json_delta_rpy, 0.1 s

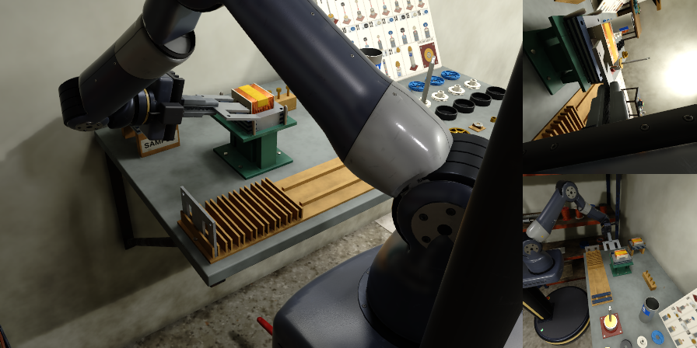R 539 42 169, 0 -96 -28, 1 -28 96, 5. Base. Camera -153 405 566, 67 -47 -58, -56 -83 1

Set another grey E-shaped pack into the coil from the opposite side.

{"arm": {"position": {"x": 9.8, "y": -1.4, "z": -6.5}, "rotation": {"roll": -3.4, "pitch": 0.0, "yaw": 0.4}, "grip": 0.00}}
